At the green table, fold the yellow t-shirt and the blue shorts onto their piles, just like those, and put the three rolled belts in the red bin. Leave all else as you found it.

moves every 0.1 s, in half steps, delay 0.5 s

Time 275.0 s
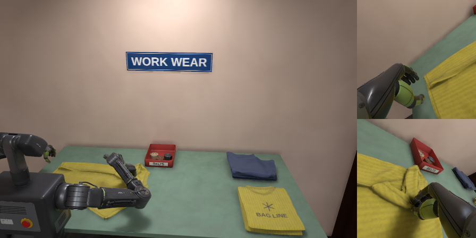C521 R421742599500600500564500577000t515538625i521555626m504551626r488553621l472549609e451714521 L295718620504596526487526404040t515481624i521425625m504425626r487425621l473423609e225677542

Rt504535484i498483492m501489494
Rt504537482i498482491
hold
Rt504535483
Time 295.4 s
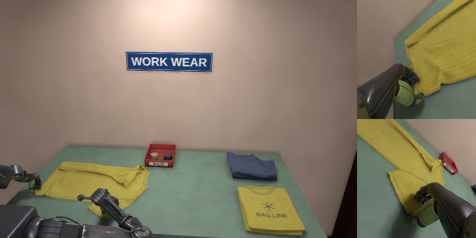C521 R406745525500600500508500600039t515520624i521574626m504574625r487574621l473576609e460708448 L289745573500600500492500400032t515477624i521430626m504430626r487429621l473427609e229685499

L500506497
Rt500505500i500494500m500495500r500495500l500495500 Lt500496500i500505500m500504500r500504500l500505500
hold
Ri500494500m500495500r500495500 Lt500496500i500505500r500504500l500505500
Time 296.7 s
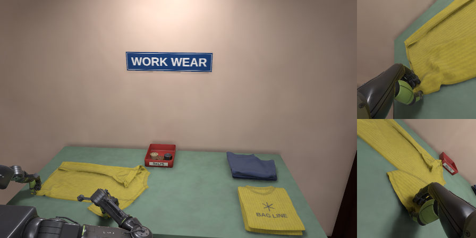C521 R406745525500600500508500600020t515527624i521561625m504563625r487563621l473565609e460708448 L289746574500600501492501400015t515469624i521439626m504439625r487438621l473438609e229685499

Rt500505500i500493499m500495500r500495500l500495500 Lt500495500i500507499m500505500r500504500l500505500
Rt500506500i500493498m500495500r500495500l500494500 Lt500494500i500506499m500505500r500504500l500505500
Rt500506500i500494498m500495500r500495500l500494500 Lt500493500m500505500r500505500
R500504497t500507500m500495500r500495500l500495500 Lt500498499i500503499m500506500r500505500
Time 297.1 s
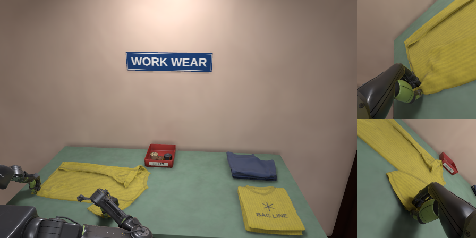C521 R406745525500600500508500600010t515532624i521556626m504557625r487557622l472559609e460708448 L289746574500600501492501400005t515465624i521446626m504445625r487443621l473444609e229685499

Rt501507498i499497499m500498499 L497508497t501484495i499509497m500504498r500505500
Rt502520492i498490496m501495497 Lt503471489i498516494m501507496
Rt503531486i498483493m501492496 Lt504462483i497520491m501508495
R499506498t504534484i498480492m501490496 L497506497
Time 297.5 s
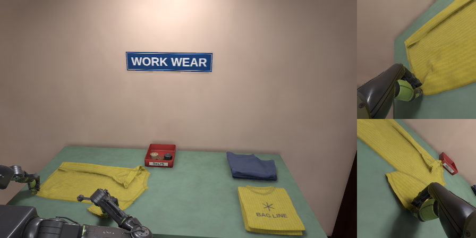C521 R406745525500600500508500600001t515535625i521551625m504551626r487551622l472552610e460708448 L289746574500600501492501400001t515465626i521449626m504449626r487448621l473450610e229685499

hold
Rm501491495 Lm501510495
hold
hold
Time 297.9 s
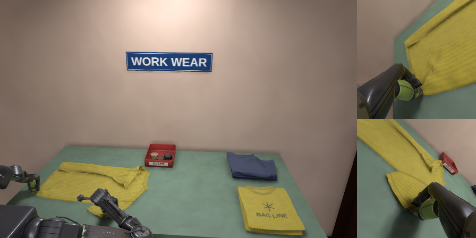C521 R406745525500600500508500600000t514537625i520551626m504550625r487547622l472549609e460708448 L289746574500600501492501400000t515464626i521449626m504450626r487453621l473451609e229685499

R499506498 Lt504463483
hold
hold
R499498498 L499502498
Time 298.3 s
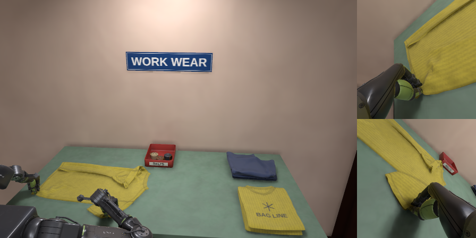C521 R406745525500600500508500600000t515538625i522550626m505549625r487547622l472549609e460708448 L289746574500600501492501400000t515464626i522449626m502450626r487453621l473451609e229685499

R500490500 L499498498
R500478503 L497492500
R499464506 L498486501
R499454508 L500480503500500500500
R500450510 L500478503497500500500
R503448516 L499480506496500501500
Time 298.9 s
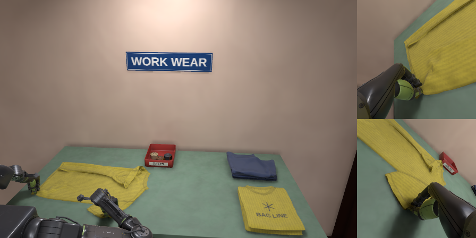C521 R406745525500600500508500600000t515538625i522550626m506549626r487547622l472549609e460708448 L289746574500600500492500400000t515464626i522449626m502450626r487453621l473451609e229685499

R502450522 L499482508496500501500
R502452527 L500484510
R503452529 L500486510496500501500
R503452532 L502486512496500501500
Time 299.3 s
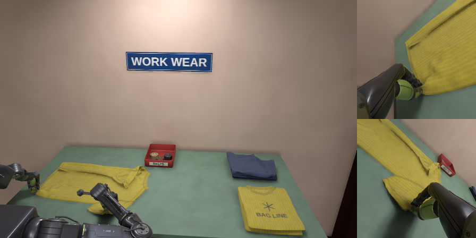C521 R406736527500600500508500600000t515538625i522550626m506549626r487547622l472549609e459706452 L289742574500600499492499400000t515463626i522449626m501450626r487453621l473451609e229684499

R505456535 L503486513494500499500
R504460536 L500488513
R504464536500502500500 L502488512497500500500
R503466539 L500488513496500501500
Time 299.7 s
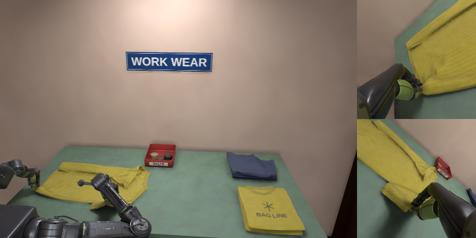C521 R407726533500600500508500600000t515538625i522550626m506549626r487547622l472549609e457705459 L289739577499600496492496400000t515463626i522449626m501450626r487453621l473451609e231682501

R505470540499500498500 L500490513496500501500
R505470540497500500500 L503490513496500501500
R504472543 L503490513494500499500
R504474546498500501500 L501490514494500499500
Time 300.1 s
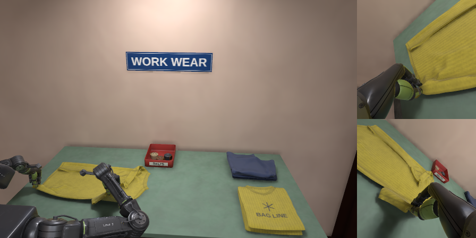C521 R408718541500600499508501600000t515538625i522550626m506549626r487547622l472549609e453703467 L289737580499600493492493401000t515463626i522449626m501450626r487453621l473451609e234681503

R504476546 L500492513494500502500
R505476547499500498500 L501492514494500502500
R507478549499500498500 L501490514496500501500
R506484545498500501500 L500492513497500500500
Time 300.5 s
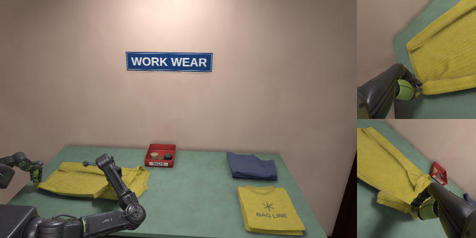C521 R409712550500600497508503600000t515538625i522550626m506549626r487547622l472549609e449701475 L290736583499599489492489401000t515463626i522449626m501450626r487453621l473451609e238680505

R502488537 L500494510497500500500
R502490527500500500500 L502496506
R502492519 L501496504498500501500
hold
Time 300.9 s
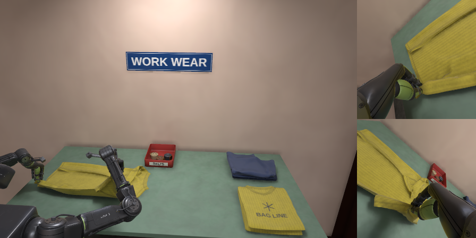C521 R411707561500600495508505600000t515538625i522550626m506549626r487547622l472549609e443697483 L290734586498599484492484402000t515463626i522449626m501450626r487453621l473451609e243680508

R500498500
hold
hold
hold
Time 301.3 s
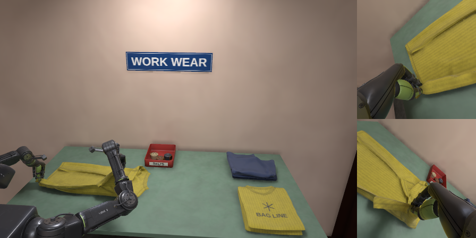C521 R411706568499600494508506600000t515538625i522550626m506549626r487547622l472549609e439694488 L290734588498598483493483402000t515463626i522449626m501450626r487453621l473451609e245680509

hold
hold
hold
hold
